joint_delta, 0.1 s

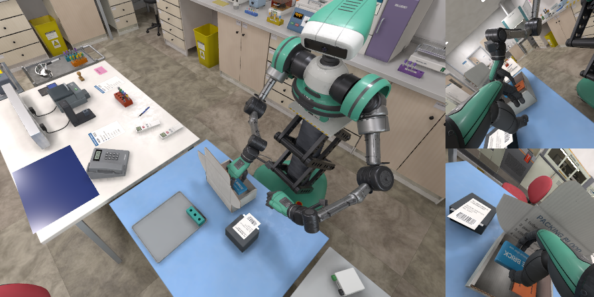R joints 46 2 -51 86 1 -84 51, 556 51 117, 3 0 -100, 100 -1 3, 47, tips 14 14 125, 24 76 125, 6 77 125, -10 43 56, -22 42 51. L joints 38 44 -25 77 106 -87 -82, 493 231 131, -1 -34 -94, 1 94 -34, 24, tips 15 -28 124, 24 -66 125, 6 -67 125, -10 -40 66, -21 -39 60. Torso joints 243. Base. Camera 949 535 1070, -36 -55 -75, -82 57 -2

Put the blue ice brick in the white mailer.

R493504499492498516502485t502515498i500493499m500493498r500500500l500500500 L499501501501500501501500t500500500i500500499m500500500r500500500l500500500 B500500500
